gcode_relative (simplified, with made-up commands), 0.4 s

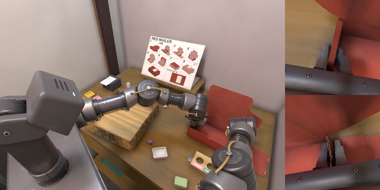R 815 -118 22, 51 15 -85, 29 -96 0, 12. L 726 94 26, 44 25 -86, 26 -95 -14, 19. Base. Camera 132 -267 751, 42 66 -62, 82 -57 -5

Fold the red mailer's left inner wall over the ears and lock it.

T1 G91 G1 X-0.2 Y-0.1 Z-0.1 A0.0 B0.0 C0.0 S14.2
T2 G91 G1 X0.0 Y0.0 Z-2.8 A0.0 B0.0 C0.0 S18.1
